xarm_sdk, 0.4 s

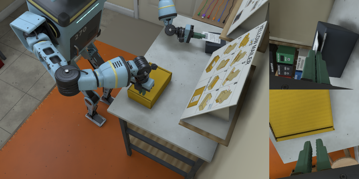R 543 -124 959, 1 0 -100, 100 2 1, 10. L 628 444 909, 93 36 -9, -9 -3 -100, 0. Base. Camera 887 -636 1951, -33 43 -84, 83 55 -4
right.set_servo_cartesian([542.7, -124.2, 959.4, 179.7, 0.1, 91.0])
right.set_gripper_position(74)
left.set_servo_cartesian([628.2, 444.3, 908.8, -95.3, 0.2, -68.7])
left.set_gripper_position(2)
base.move(0.0, 0.0, 0.0)

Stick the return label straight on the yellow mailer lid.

right.set_servo_cartesian([542.5, -124.4, 959.4, 179.7, 0.1, 91.0])
right.set_gripper_position(76)
left.set_servo_cartesian([605.4, 394.6, 957.6, -95.4, 0.2, -73.2])
left.set_gripper_position(17)
base.move(-0.1, 0.0, 0.0)
